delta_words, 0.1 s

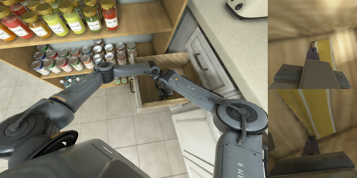R 241 708 199, 16 98 -13, 99 -16 -3, 2. L 208 705 411, 23 82 52, 96 -13 -23, 2. Base. Head 31 69. Camera 1208, 0 93 36, 100 0 0

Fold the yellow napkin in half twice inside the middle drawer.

R left 14 down 11 near 3 cw 1 tipleft 2 open 3 L left 15 down 12 near 3 tipnear 1 tipleft 4 open 3 B500500500
